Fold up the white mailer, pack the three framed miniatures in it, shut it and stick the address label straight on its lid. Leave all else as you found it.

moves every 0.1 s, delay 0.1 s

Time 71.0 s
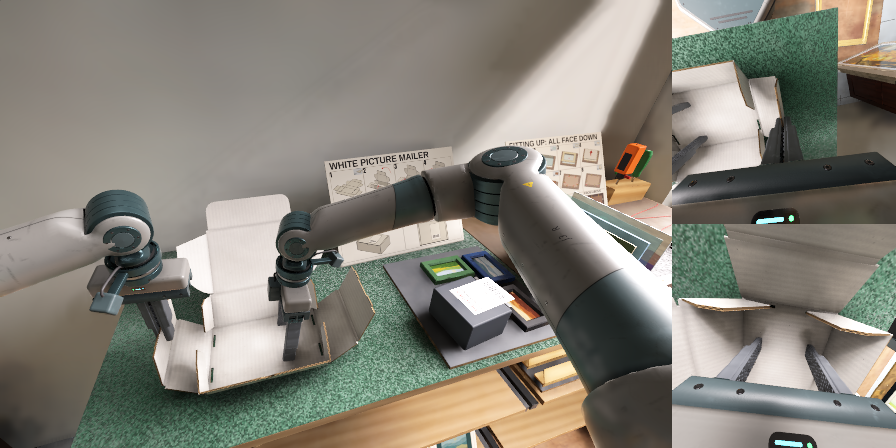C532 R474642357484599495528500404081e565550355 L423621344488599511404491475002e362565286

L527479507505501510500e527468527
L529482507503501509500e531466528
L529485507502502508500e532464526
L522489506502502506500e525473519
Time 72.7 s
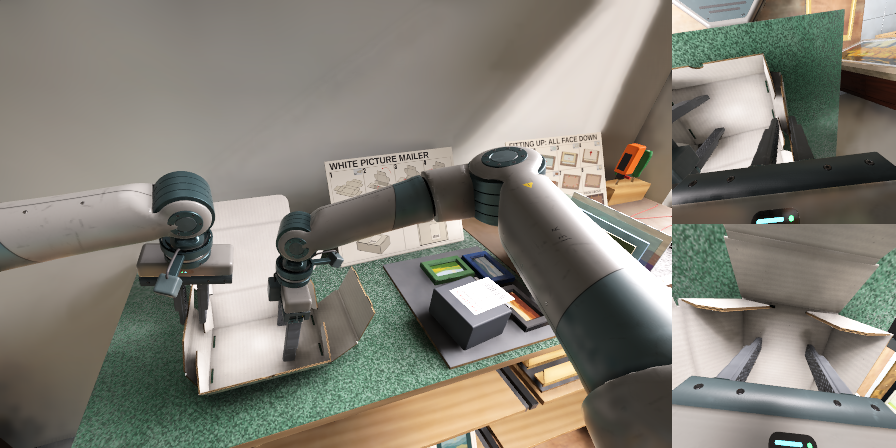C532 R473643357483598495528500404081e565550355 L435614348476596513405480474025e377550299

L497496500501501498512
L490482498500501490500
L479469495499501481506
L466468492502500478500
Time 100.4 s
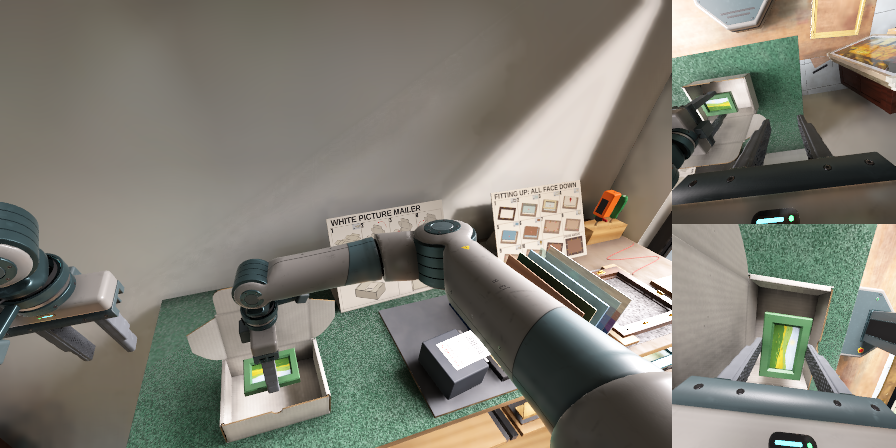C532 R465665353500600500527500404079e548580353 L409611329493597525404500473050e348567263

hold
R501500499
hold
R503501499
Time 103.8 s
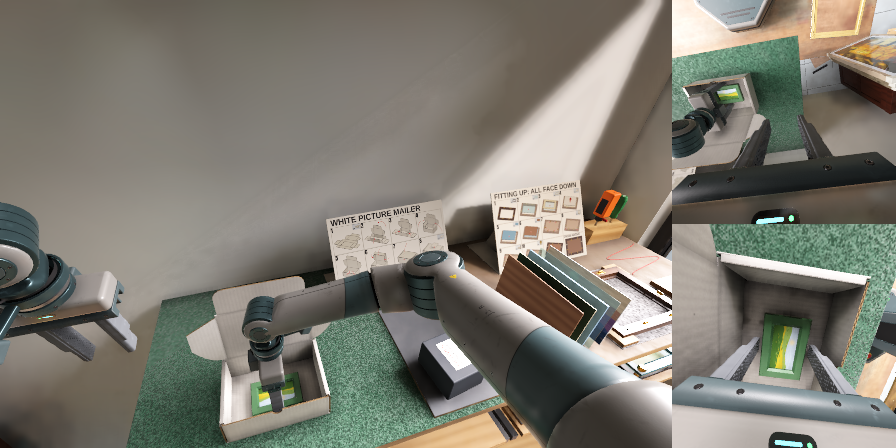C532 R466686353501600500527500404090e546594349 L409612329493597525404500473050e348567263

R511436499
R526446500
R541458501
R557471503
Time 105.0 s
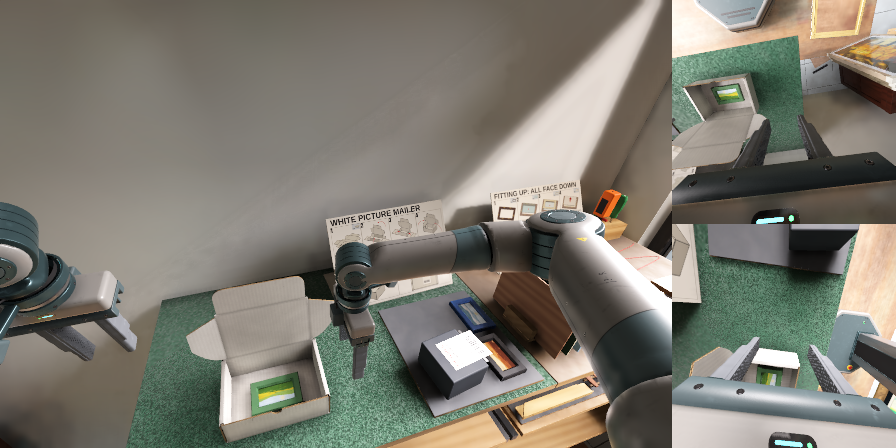C532 R512659359500600500527500404090e592573348 L409611329493597525404500473050e348567263

R568499526500520500500
R566499531500528500500
R564499534500532499500
R563499536500533499500
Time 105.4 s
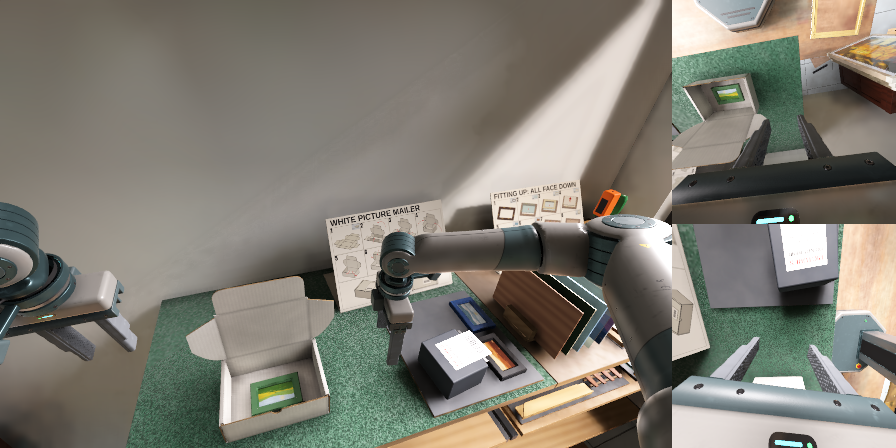C532 R534659368500600500506500400090e610571341 L409611329493597525404500473050e348567263

R562499537500533499500
R563499538500533500500e525495483
R563499538500533500500
R563499539501533500500
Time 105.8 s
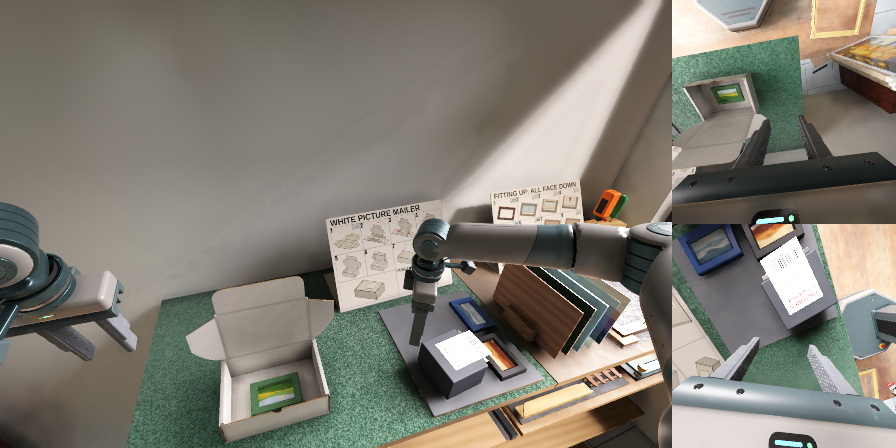C532 R554659380500600499470499405090e621570334 L409611329493597525404500473050e348567263

R562499539501533499503
R562500538501534499500
R562499538501534499500
R562499538501534500500e501499500
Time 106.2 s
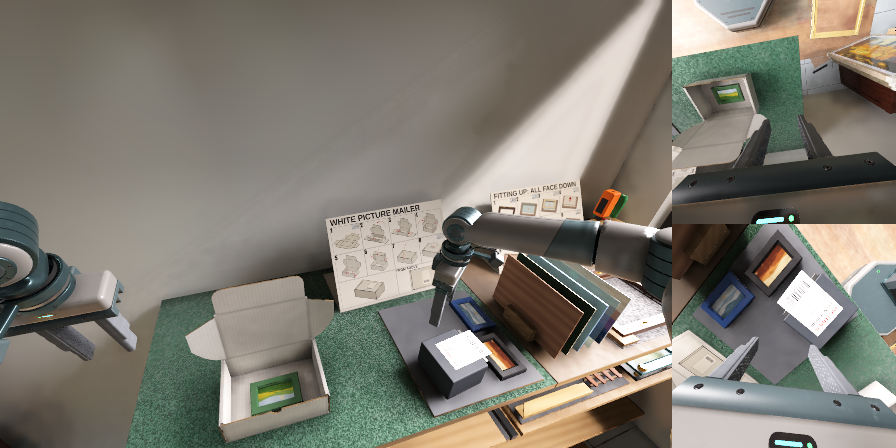C532 R574659393500600499437499422093e626569330 L409611329493597525404500473050e348567263

R562499538501533500500
R561500538501533499500
R559502536501532499500
R550510531501527499500
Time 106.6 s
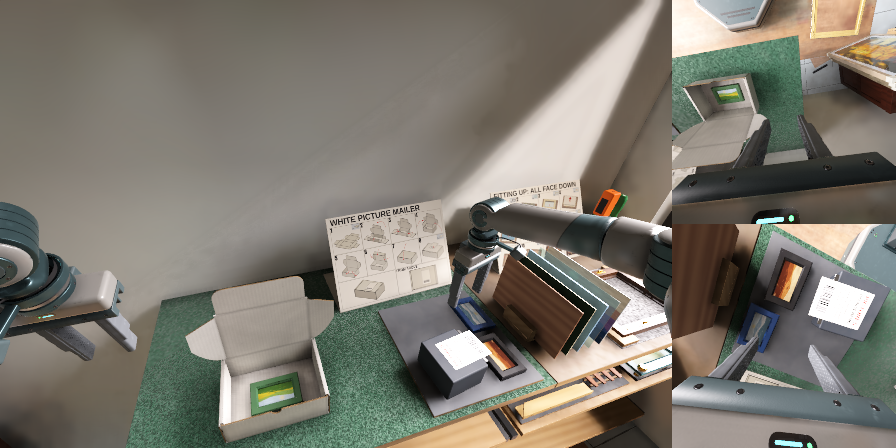C532 R593659406500600499413499451093e626569329 L409611329493597525404500473050e347567263

R539521524501522499500
R525535515501513499500
R513544507
R505536502501502499500
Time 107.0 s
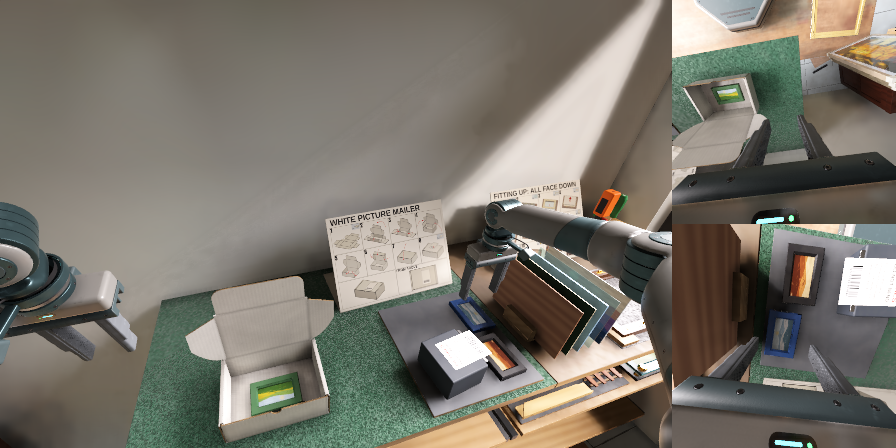C532 R605664413499600499404499471093e621573332 L409611329493597525404500473050e347567263

hold
R500507499
hold
hold
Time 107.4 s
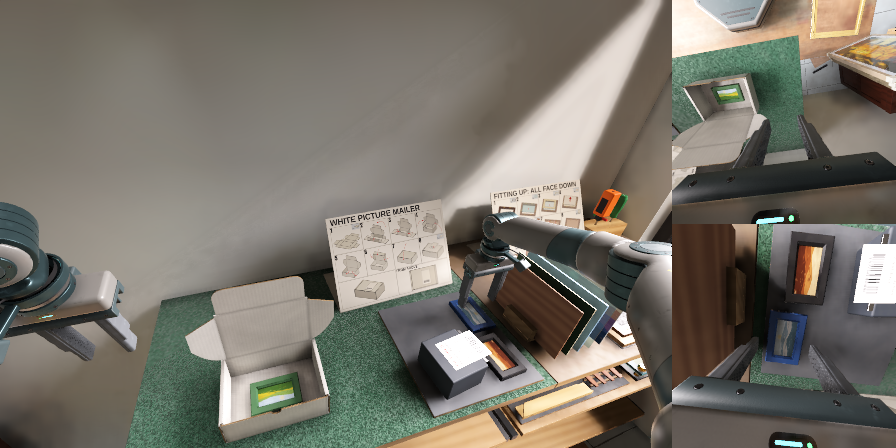C532 R607674414500600500404500473093e619578333 L409611329493597525404500473050e347567263

hold
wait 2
R497499499
hold
hold
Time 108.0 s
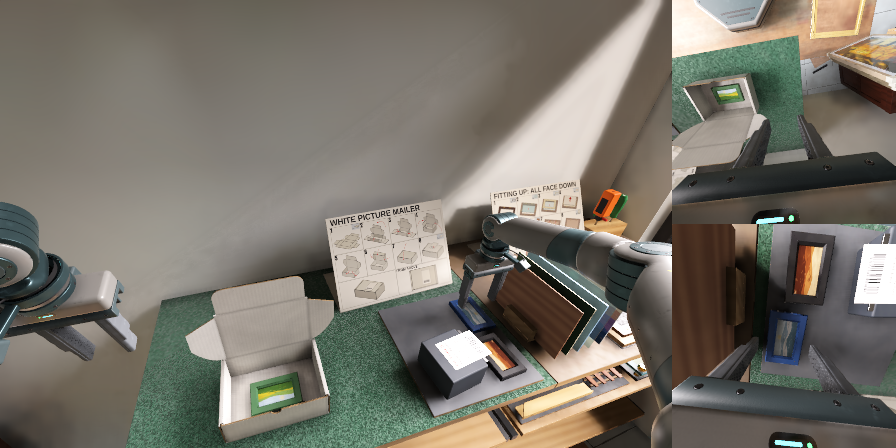C532 R606674414500600500404500473093e619578333 L409611329493597525404500473050e347567263

hold
hold
R499514498e491506505
R499528497
R500538497
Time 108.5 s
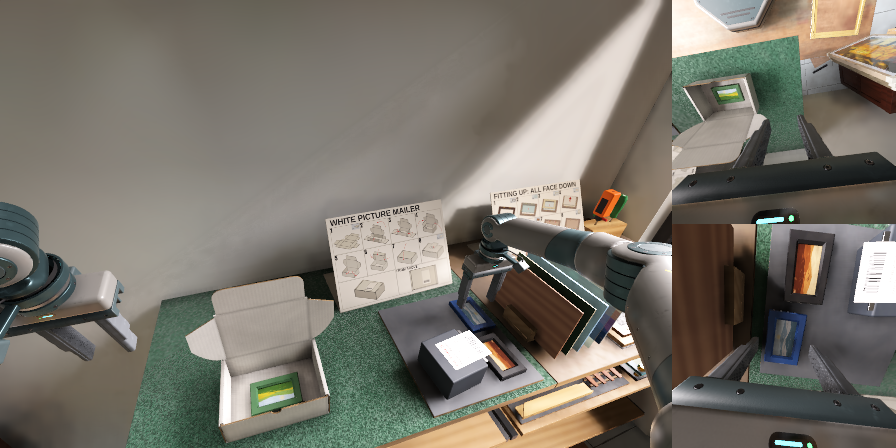C532 R606676414500600500404500473093e618579334 L409611329493597525404500473050e347567263

R500538498
R500527498
hold
hold
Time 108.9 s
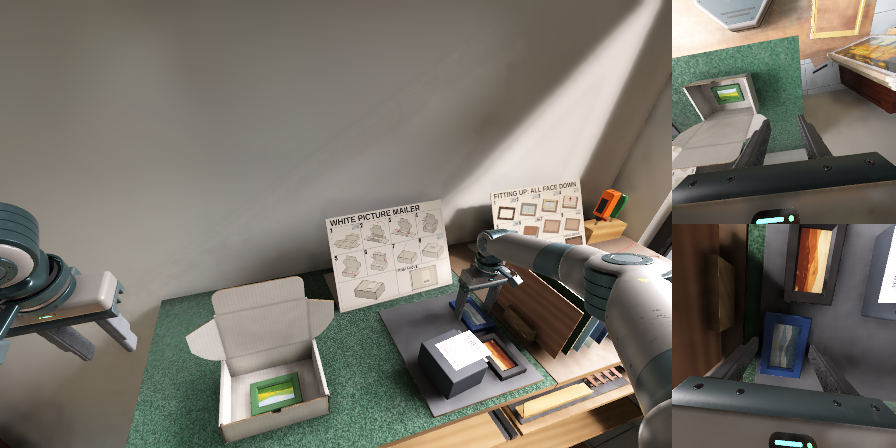C532 R606687413500600500404500473093e614585335 L409611329493597525404500473050e347567263

hold
hold
R500499499500500500477
hold
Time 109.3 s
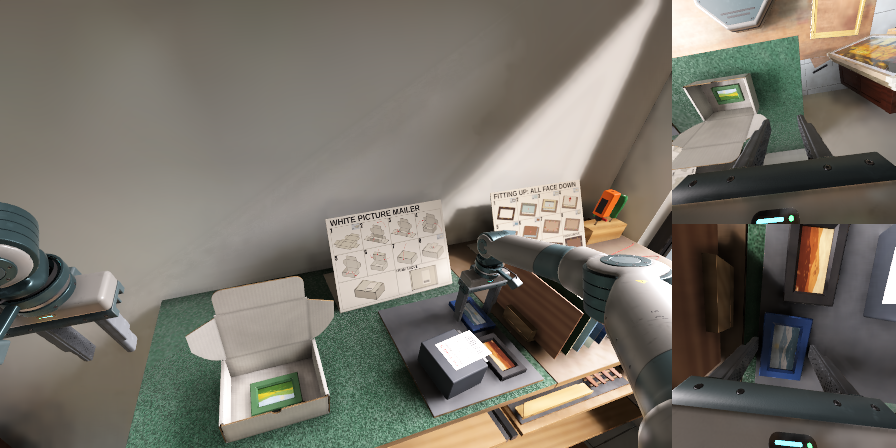C532 R606688413500600500404500473088e614586335 L409611329493597525404500473050e347567263

hold
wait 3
R499477499
R499455499
R499436499e520465495
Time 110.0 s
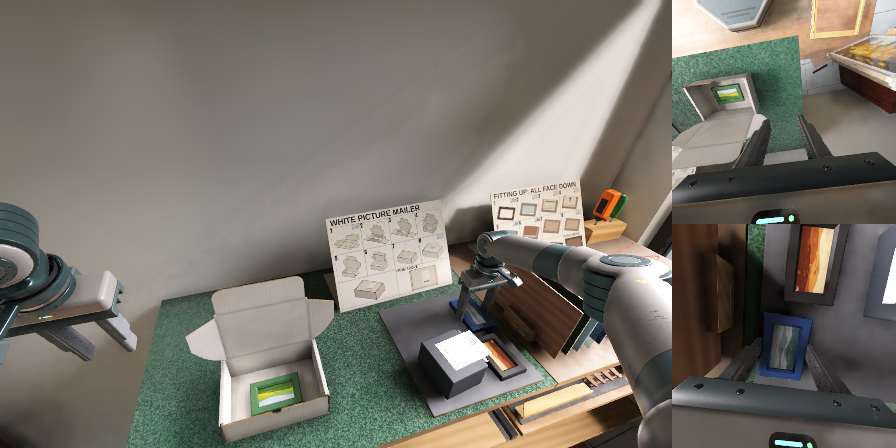C532 R606687413500600500404500473079e614585335 L409611329493597525404500473050e347567263

R498431497e519464495
R492437493500498500500e517467495
R484447488499494500500
R471462481499486500500
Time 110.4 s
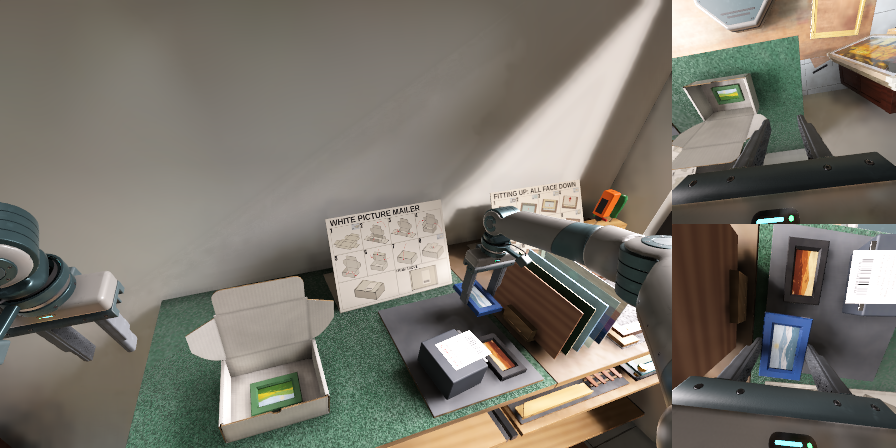C532 R606669413500600501404501473079e621574332 L409611329493597525404500473050e347567263

R460476473499478500500
R450488467499472500500
R445495463500469501500
R441498462499468501500e500498500
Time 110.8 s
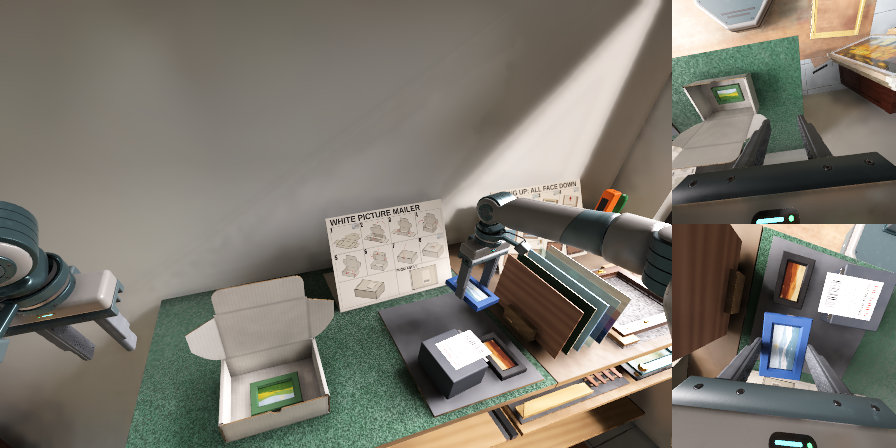C532 R597657408501600500409501458079e626568329 L409611329493597525404500473050e347567263

R440500461499468501500e496498504
R440500461499468500500
R440501460499468500500
R439500461499468501500
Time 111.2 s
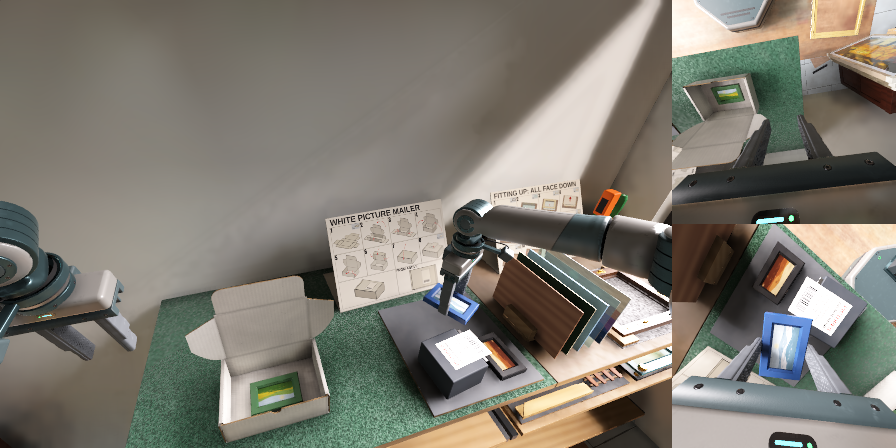C532 R576656395501600500433501426079e627567329 L409611329493597525404500473050e347567264

R439501460499468501500
R440501460499468501500e480502515
R440501461500468500500
R440500461500468500500
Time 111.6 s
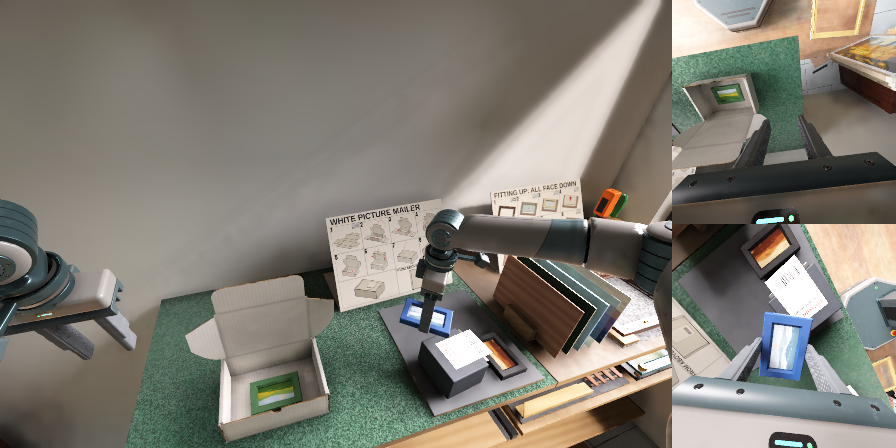C532 R557656383500600500463500407079e623568332 L409611329493597525404500473050e348567264

R440501461500468500500
R440501462499468500500
R439501464499468501500e460505523
R438502467499472501500e455504524
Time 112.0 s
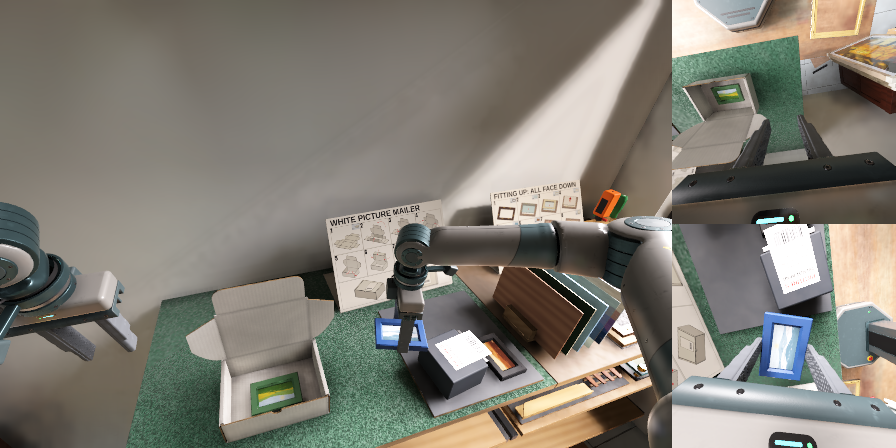C532 R538657371501600500498500400079e614570338 L409611329493597525404500473050e348567263

R437503471500478501500e450505524
R435504475500486500500e444507524
R434505479
R433505482
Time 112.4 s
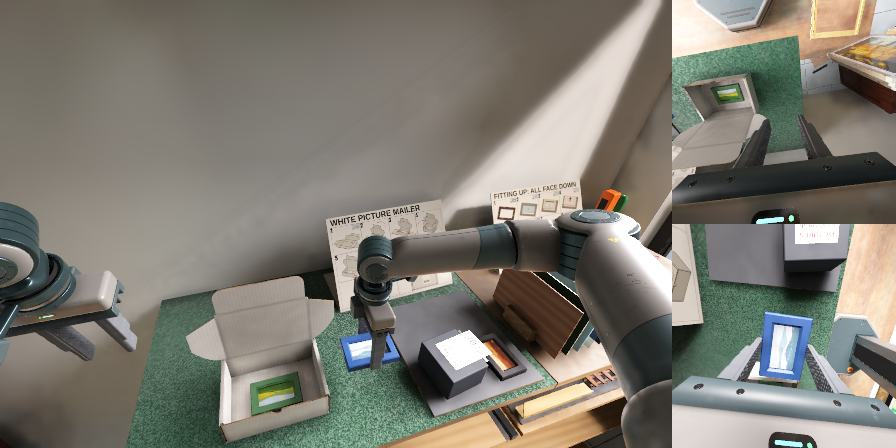C532 R518658361500600500525500403079e599571346 L409611329493597525404500473050e348567263

R432506485
R432506486
R432507488e433510510
R434507490e434508507
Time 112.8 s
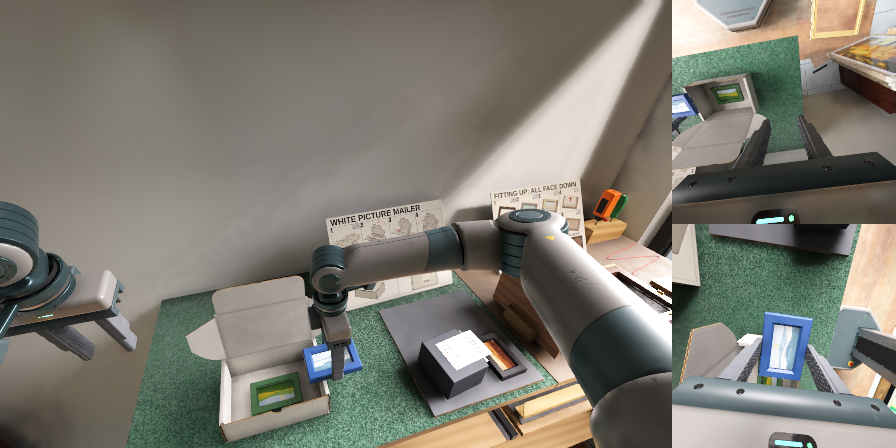C532 R496660356501600500527499404079e579575352 L409611329493597525404500473050e348567263

R435507491
R438508493
R443508494
R460506496
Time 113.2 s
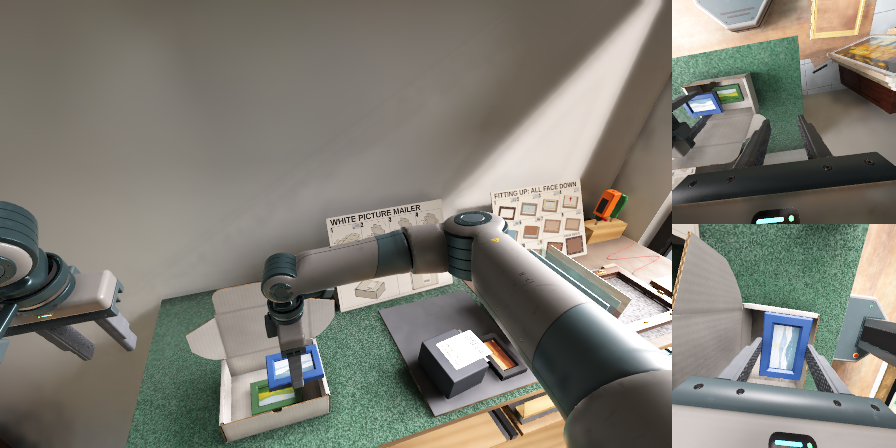C532 R475663353501600499527499404079e558577354 L409611329493597525404500473050e348567263

hold
R493501499
hold
hold
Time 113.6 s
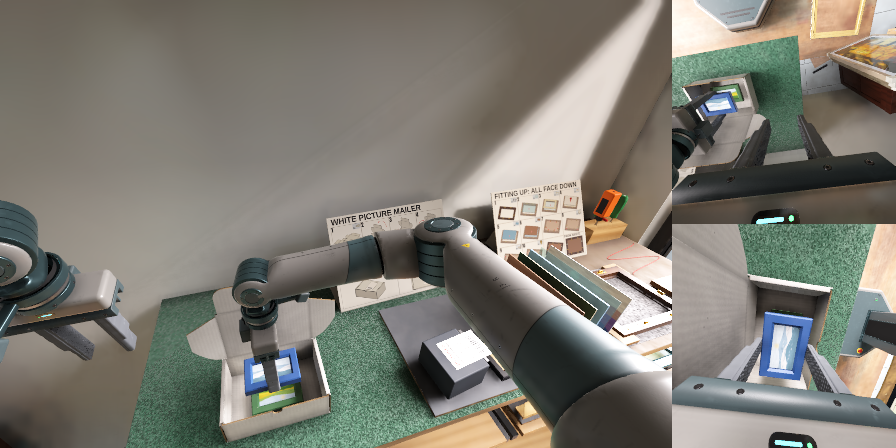C532 R465664353501600500527500404079e548579353 L409611329493597525404500473050e348567264

hold
hold
hold
R503500500
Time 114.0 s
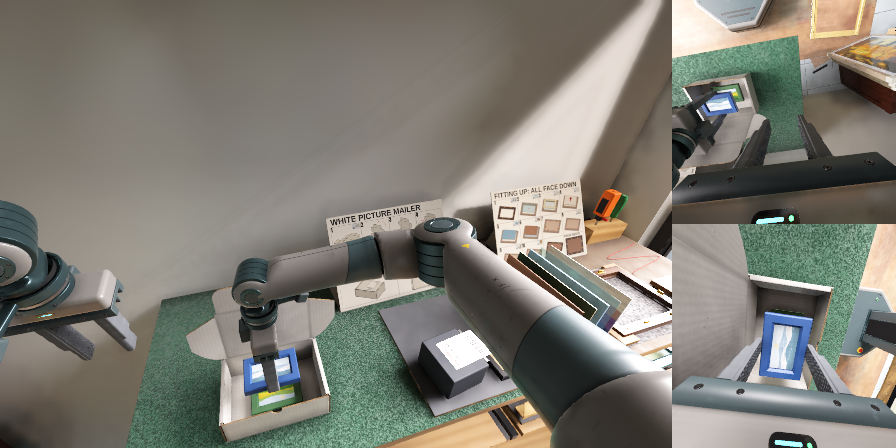C532 R465664353500600500527500404079e548579353 L409611329493597525404500473050e348567263

hold
hold
hold
hold
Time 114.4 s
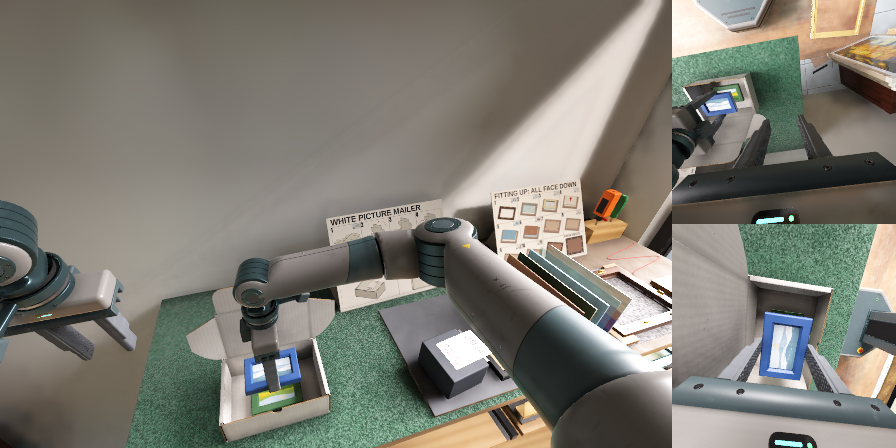C532 R465664353501600500527500404079e548580353 L409611329493597525404500473050e348567263

R502517499
R502535499
R502547499
R501547499e494526492
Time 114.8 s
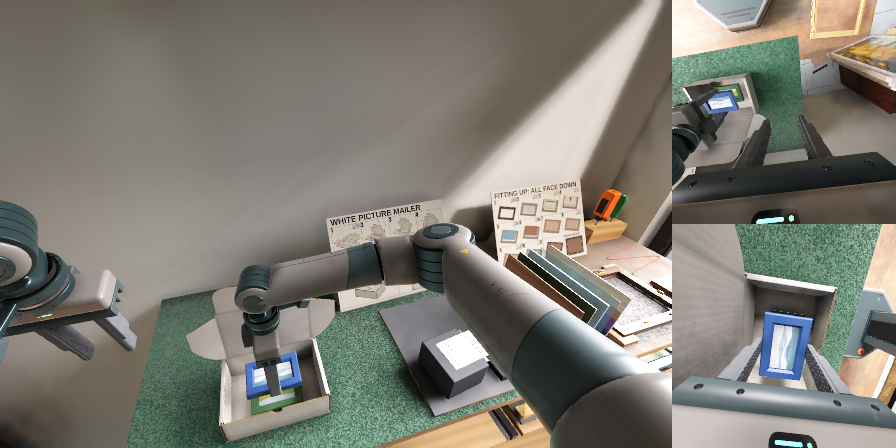C532 R465671353501600500527499404079e548582352 L409611329493597525404500473050e348567264

R501540500
R501531499
R501519499
R502509499501500501511
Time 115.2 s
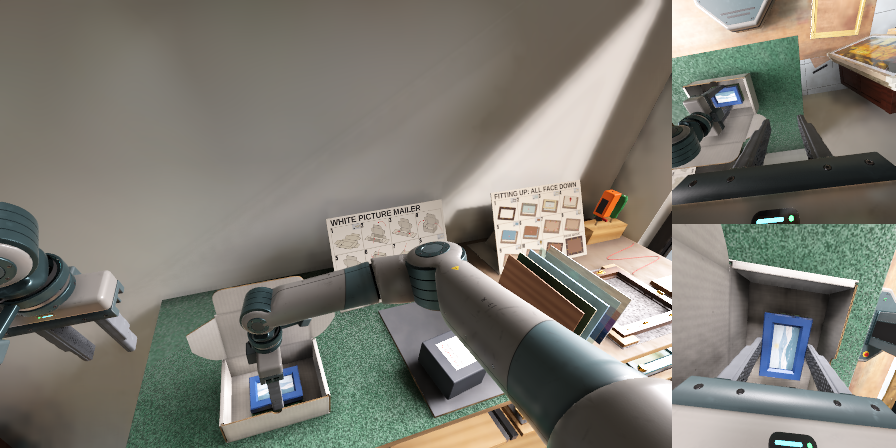C532 R465684353501600500527499404079e546590350 L409611329493597525404500473050e348567263

hold
R501501499500500500500
hold
hold
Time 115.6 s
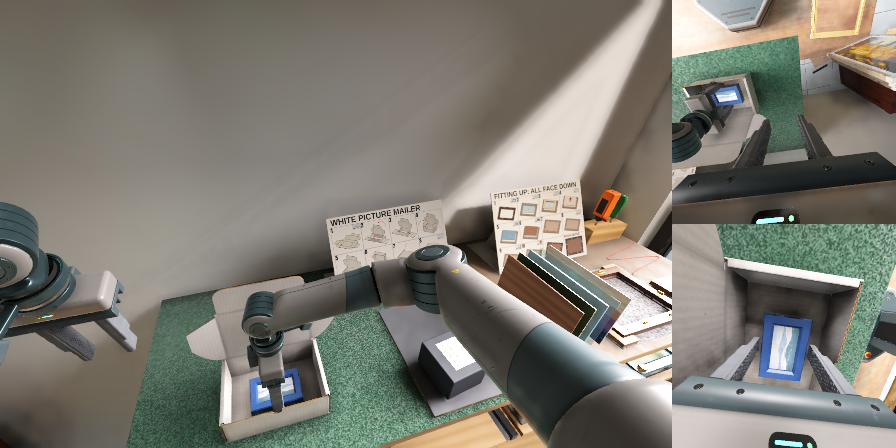C532 R465685353500600500527500404090e547592350 L409611329493597525404500473050e348567263

hold
hold
R501477499
R503455500
R510440500
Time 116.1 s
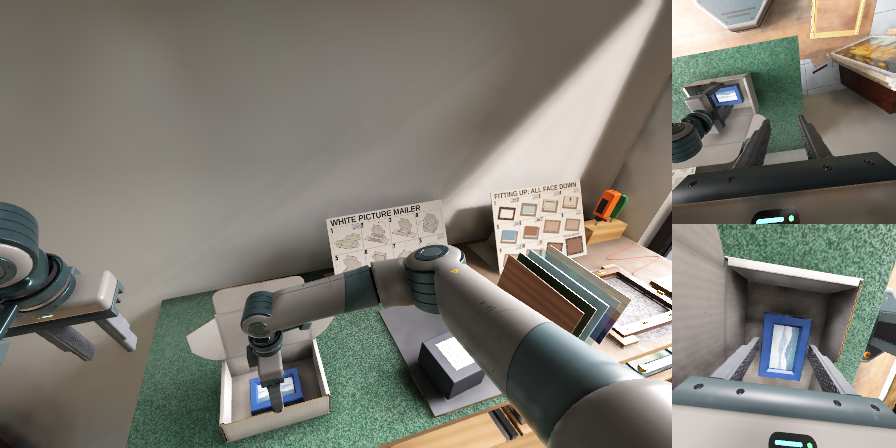C532 R465684353500600500527500404090e546591350 L409611329493597525404500473050e348567263

R521442500e524464511
R538455501
R554467502
R566479504
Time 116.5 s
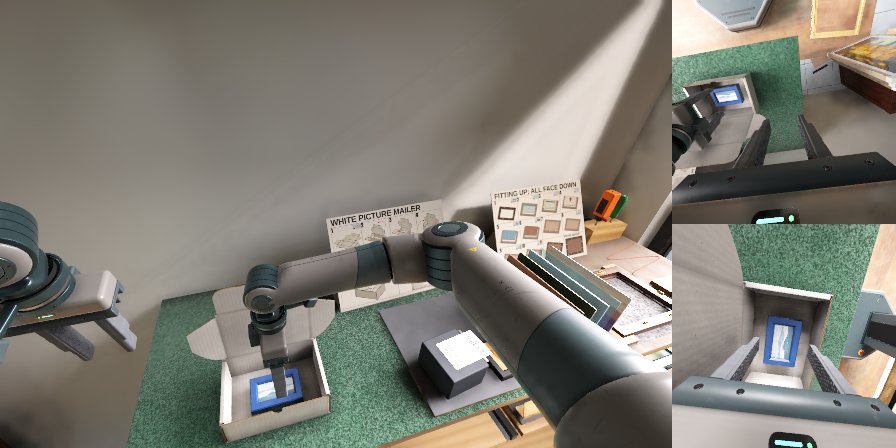C532 R469668353500600500527500404090e554580353 L409611329493597525404500473050e348567263

R571485506
R573490508e570489492
R574493510e568487489
R574496511
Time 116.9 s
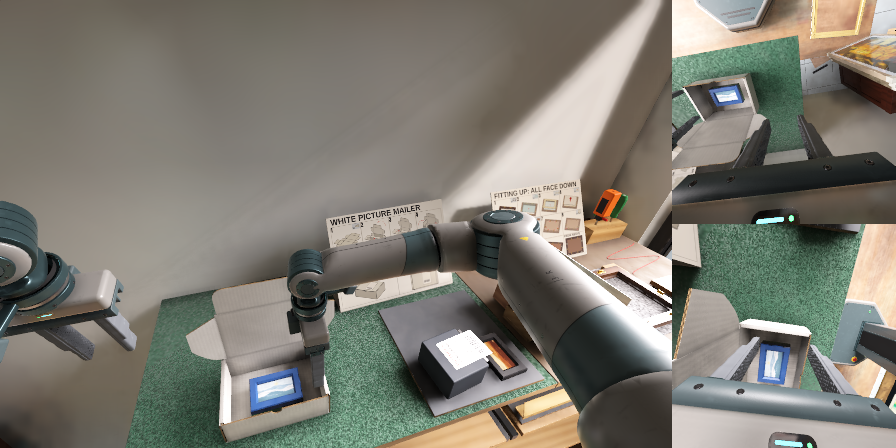C532 R491660355500600500527500404090e575575353 L409611329493597525404500473050e348567263

R574498512500500499503
R574498512
R574498513500500500504
R574498512
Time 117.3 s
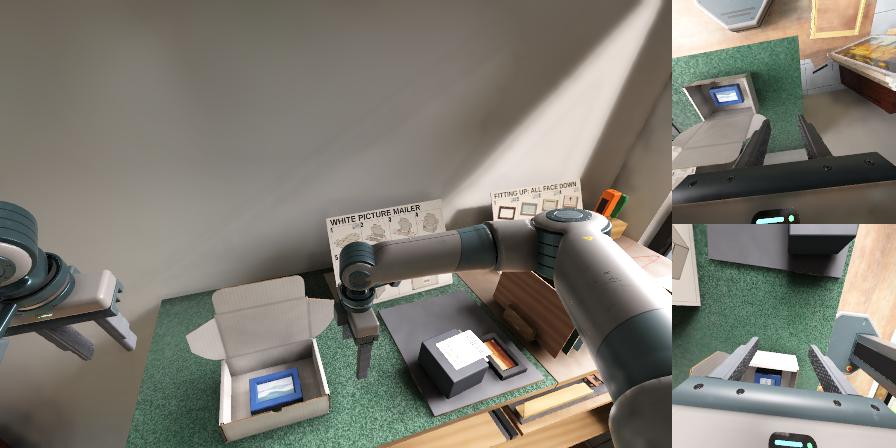C532 R515659359500600501527501404093e597572347 L409611329493597525404500473050e348567263

R574499512499499500505e558490469
R574499512
R574500513500499499505
R573500513
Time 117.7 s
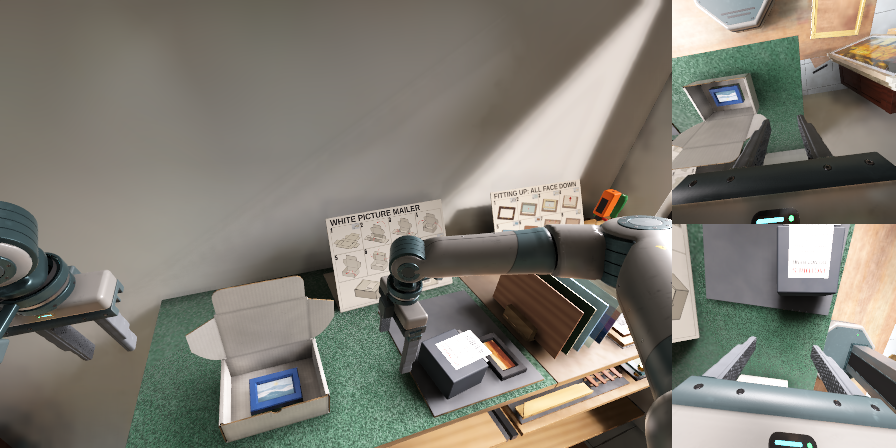C532 R538659363500600500528500404102e616570337 L409611329493597525404500473050e348567263

R573500512500499500505
R573499512500499500500
R574499512500499500505
R574499513e532491467
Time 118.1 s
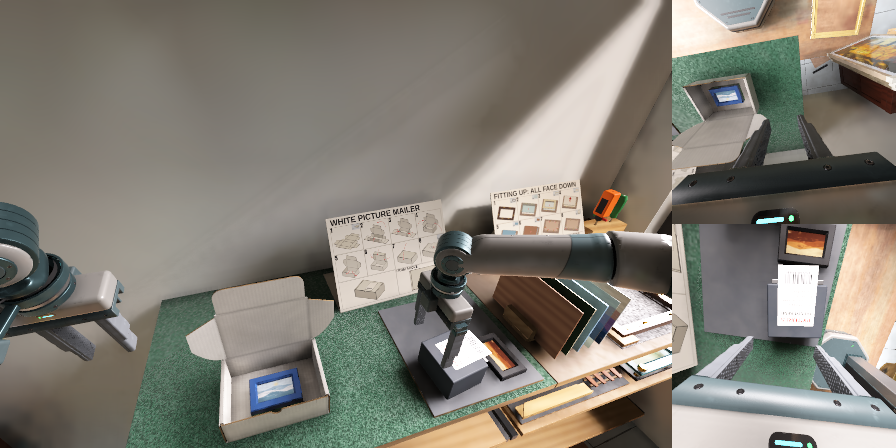C532 R561659368500600500529500404112e631568325 L409611329493597525404500473050e348567263

R573499513500499499505
R573499513
R572500512500499499505
R569503511
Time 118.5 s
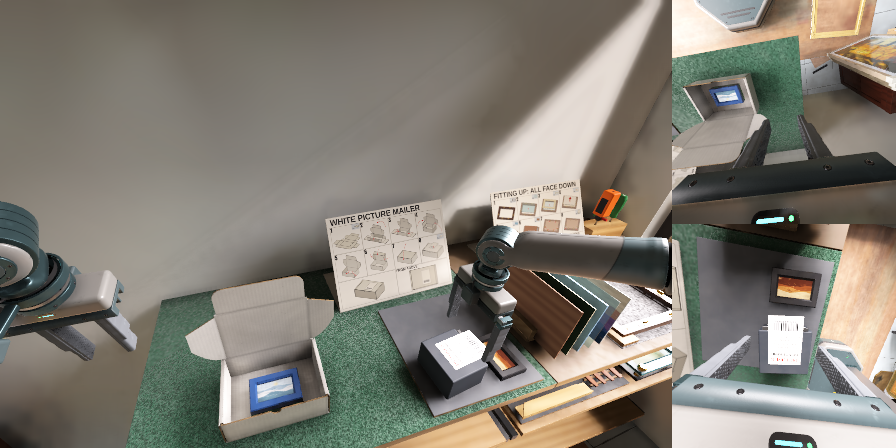C532 R585659373500600500530500405122e641565314 L409611329493597525404500473050e347567264

R563509510501499500500
R550519508
R536531506
R521543503
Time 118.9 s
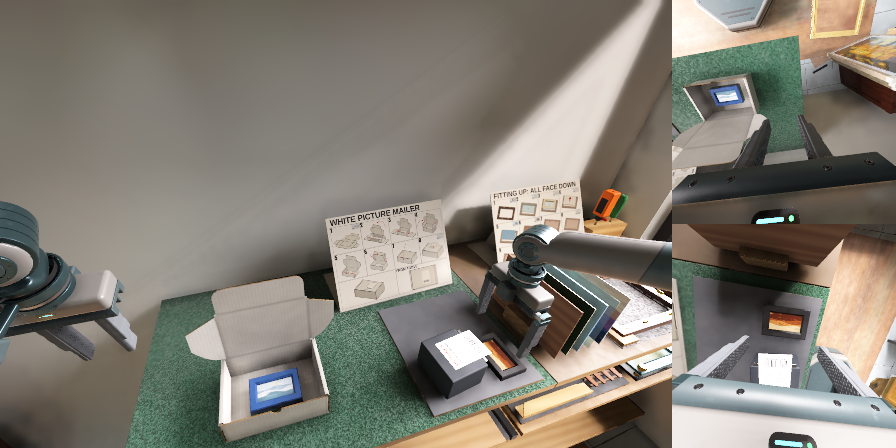C532 R605661376499600500531500405127e646565307 L409611329493597525404500473050e347567264

R510549501e490512513
R503539499e490511513
hold
hold
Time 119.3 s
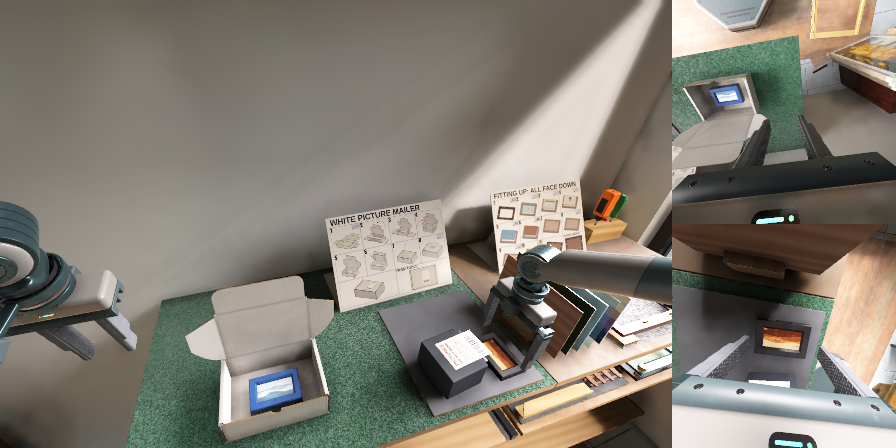C532 R611675377500600499531500405127e644569309 L409611329493597525404500473050e347567264

R500501498
hold
hold
hold
